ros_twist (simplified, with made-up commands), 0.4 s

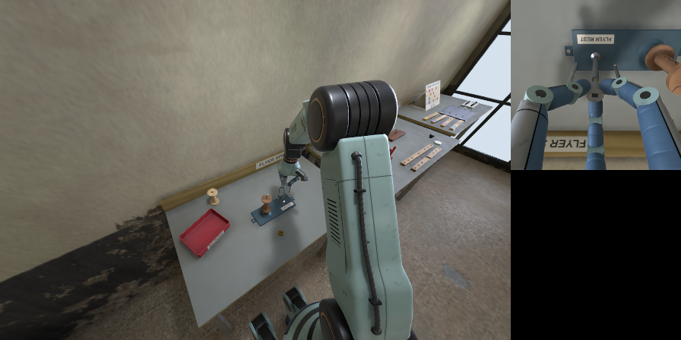R 428 -237 146, 1 0 -100, 49 87 0, 15, tips 0 -16 146, 12 7 147, -14 8 147. Base. Head -32 43. Camera 47 166 735, 62 -39 -68, -53 -85 0

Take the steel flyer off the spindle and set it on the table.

twist: {linear: {x: 0.000, y: 0.000, z: -0.025}, angular: {x: 0.00, y: 0.00, z: 0.00}}
gripper: {position: 0.000}
thumb: {thumb_x: 0.000, thumb_y: 0.000, thumb_z: 0.000}
index: {index_x: 0.000, index_y: 0.000, index_z: 0.000}
middle: {middle_x: 0.000, middle_y: 0.000, middle_z: 0.000}
cmd_vel: {linear: {x: 0.000, y: 0.000}, angular: {z: 0.000}}
head: {pan: 0.00, tilt: 0.00}
